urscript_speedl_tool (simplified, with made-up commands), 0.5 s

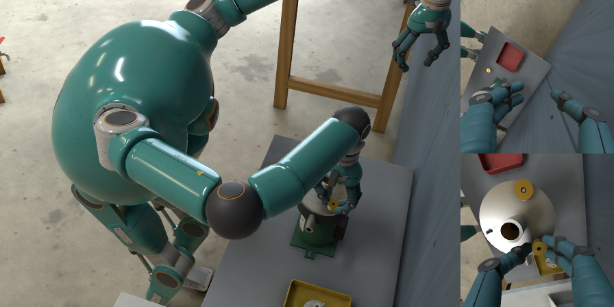R 232 910 711, 0 100 -1, 86 -1 -51, 14, tips 0 -15 144, 12 16 146, -12 17 146. L 429 724 971, 0 100 0, 98 0 18, 41, tips 0 30 145, 12 -29 146, -12 -29 146. Base. Camera 1098, 1 73 69, 100 -1 0

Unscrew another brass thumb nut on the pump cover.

right: speedl(in_tool([-0.003, 0.001, 0.001, 0.01, -0.01, -1.92]), a=5)
right: rq_move(254)
right: set_thumb([0.000, 0.000, 0.000])
right: set_index([0.000, 0.000, 0.000])
right: set_middle([0.000, 0.002, 0.003])
left: speedl(in_tool([0.000, 0.000, 0.000, 0.00, 0.00, 0.00]), a=5)
left: rq_move(171)
left: set_thumb([0.000, 0.000, 0.000])
left: set_index([0.000, 0.000, 0.000])
left: set_middle([0.000, 0.000, 0.000])
set_base([0.000, 0.000, 0.000])
